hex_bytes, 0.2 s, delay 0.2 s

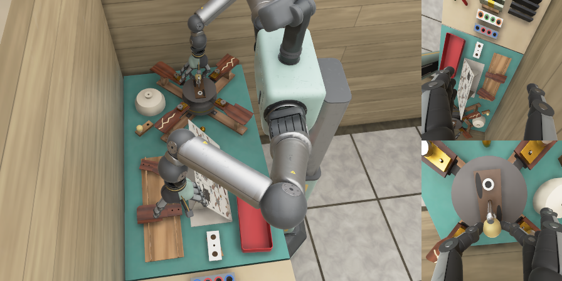R -68 1376 1307, -3 100 0, -99 -3 -13, 25, tips 0 -22 145, 23 89 140, 0 21 146, -23 87 141. L -99 1065 475, 0 100 0, -93 0 -38, 126, tips 0 76 145, 23 -74 147, 0 -74 147, -23 -74 147. Base. Camera 1565, 0 83 56, 100 0 0

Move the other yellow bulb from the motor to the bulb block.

7F68087BF800800800EB48008008008007EF8098008008008007E8808800800800800800800000800800800800800800800800800800800800800800800
